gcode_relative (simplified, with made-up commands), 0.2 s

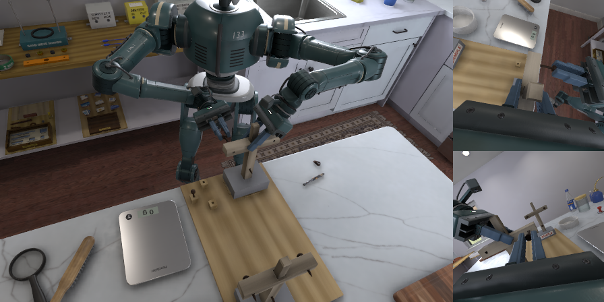R 472 55 204, 89 43 12, 45 -86 -25, 13. L 498 132 210, 30 -54 -79, -88 -48 0, 28. Base. Camera 1084 87 817, -67 -2 -75, -10 99 6

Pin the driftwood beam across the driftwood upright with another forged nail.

T1 G91 G1 X12.1 Y6.6 Z-0.1 A0.0 B0.0 C0.0 S7.5
T2 G91 G1 X0.0 Y0.0 Z0.0 A0.0 B0.0 C0.0 S18.4
